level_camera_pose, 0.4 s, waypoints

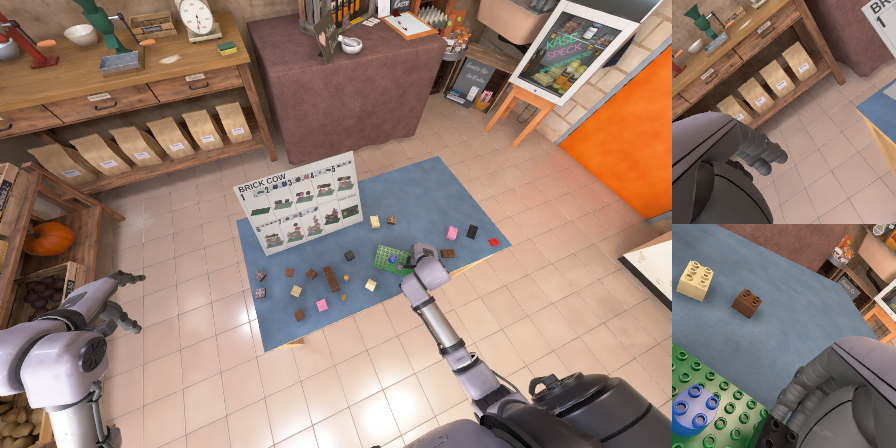R 283 799 272, 0 100 0, 30 0 95, 26, tips 14 26 124, 22 66 125, 5 66 125, -12 43 56, -28 40 51. L -457 535 80, 0 100 0, 39 0 -92, 96, tips 15 12 123, 26 -105 124, 5 -106 125, -16 -106 122, -40 -102 103. Base. Head -23 62. Camera 842, 0 88 47, 100 0 0
R571700318500600500530500595026t500500500i500500500m500500500r500500500l500500500 L386634270500600500539500408096t500500500i500500500m500500500r500500500l500500500 B500500500 E500500

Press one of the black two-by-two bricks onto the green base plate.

R570702317499600500530500596011t504532488i499483494m500485494 E501500
